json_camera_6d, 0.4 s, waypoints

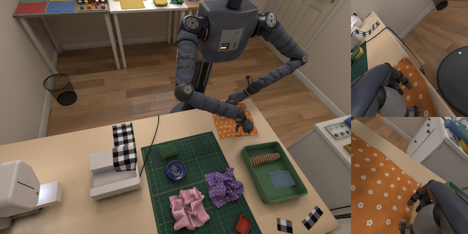R 409 79 1079, -8 58 81, 99 -6 14, 21, tips 15 22 124, 15 72 125, 6 44 74, -10 40 66, -21 39 59. L 388 -88 1208, -7 58 81, 99 -7 14, 21, tips 15 -22 125, 15 -72 126, 7 -43 74, -10 -40 66, -21 -39 59. Base. Camera 1677, 8 -58 -81
{"right": {"position": [0.409, 0.079, 1.079], "rotation": [-0.132, -0.811, 0.569, 0.988, -0.061, 0.142], "gripper": 0.021, "thumb": [0.015, 0.022, 0.124], "index": [0.015, 0.072, 0.125], "middle": [0.006, 0.044, 0.074], "ring": [-0.010, 0.040, 0.066], "little": [-0.021, 0.039, 0.059]}, "left": {"position": [0.388, -0.088, 1.208], "rotation": [-0.140, -0.810, 0.569, 0.988, -0.074, 0.138], "gripper": 0.021, "thumb": [0.015, -0.022, 0.125], "index": [0.015, -0.072, 0.126], "middle": [0.007, -0.043, 0.074], "ring": [-0.010, -0.040, 0.066], "little": [-0.021, -0.039, 0.059]}, "base": [0.000, 0.000, 0.000]}

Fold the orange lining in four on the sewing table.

{"right": {"position": [0.413, 0.087, 1.090], "rotation": [-0.131, -0.810, 0.571, 0.988, -0.061, 0.140], "gripper": 0.020, "thumb": [0.015, 0.022, 0.124], "index": [0.015, 0.072, 0.125], "middle": [0.006, 0.044, 0.073], "ring": [-0.010, 0.040, 0.066], "little": [-0.021, 0.039, 0.059]}, "left": {"position": [0.386, -0.084, 1.211], "rotation": [-0.140, -0.809, 0.570, 0.988, -0.074, 0.138], "gripper": 0.021, "thumb": [0.016, -0.022, 0.124], "index": [0.015, -0.072, 0.126], "middle": [0.006, -0.043, 0.074], "ring": [-0.010, -0.040, 0.066], "little": [-0.021, -0.039, 0.060]}, "base": [0.000, 0.000, 0.000]}
